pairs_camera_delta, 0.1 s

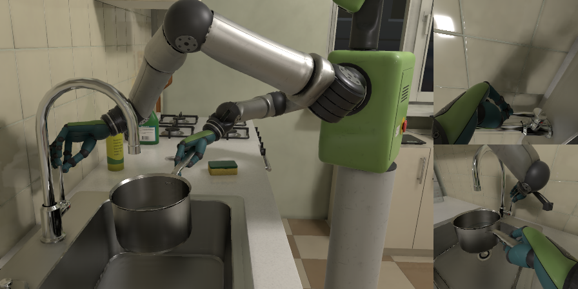R -68 77 980, -2 94 -35, -96 -11 -24, 0, tips 24 75 100, 22 81 127, 6 40 64, -10 38 58, -21 38 55. L -359 53 866, -28 84 -47, 95 30 -3, 0, tips 12 -44 123, 21 -43 123, 4 -61 125, -13 -51 122, -28 -51 110. Camera 435, 2 -96 -27

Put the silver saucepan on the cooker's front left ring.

R: position x=-1 y=-3 z=-1 rotation rx=-2.9 ry=-0.4 rz=+1.2 thumb thumb_x=+6 thumb_y=+17 thumb_z=-28 index index_x=-1 index_y=-14 index_z=-1 middle middle_x=+0 middle_y=+0 middle_z=+1 ring ring_x=+0 ring_y=-1 ring_z=+1 little little_x=+1 little_y=+0 little_z=+0 | L: position x=-6 y=+3 z=-2 rotation rx=-0.2 ry=+0.2 rz=+0.2 grip=+1 thumb thumb_x=+6 thumb_y=-21 thumb_z=-10 index index_x=-2 index_y=+9 index_z=-4 middle middle_x=+0 middle_y=+6 middle_z=-2 ring ring_x=+1 ring_y=+1 ring_z=-1
